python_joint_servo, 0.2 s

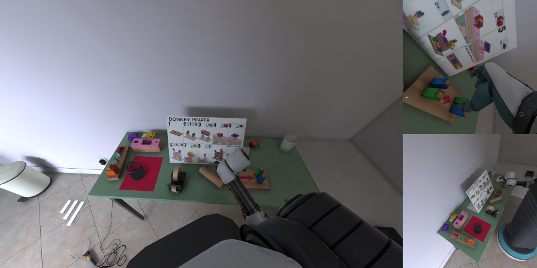R joints -13 14 120 -26 -85 21, 321 -398 153, -20 -41 -89, 89 -45 0, 52, tips 15 1 124, 15 92 126, 6 44 75, -10 41 66, -21 39 60. Torso joints 445. Base. Head -25 46. Camera 63 -40 769, 63 -29 -72, -42 -91 0
arm.servo_j([-0.221, 0.249, 2.095, -0.446, -1.483, 0.360])
arm.gripper.move(0.052)
arm.move_thumb(0.015, 0.001, 0.124)
arm.move_index(0.015, 0.092, 0.126)
arm.move_middle(0.006, 0.044, 0.075)
arm.move_ring(-0.010, 0.041, 0.066)
arm.move_little(-0.021, 0.039, 0.060)
torso.move(0.445)
base.move(0.000, 0.000, 0.000)
head.move(-0.435, 0.803)

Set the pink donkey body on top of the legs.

arm.servo_j([-0.225, 0.250, 2.098, -0.446, -1.483, 0.361])
arm.move_index(0.015, 0.093, 0.126)
arm.move_little(-0.022, 0.039, 0.059)
base.move(0.016, 0.019, 0.098)
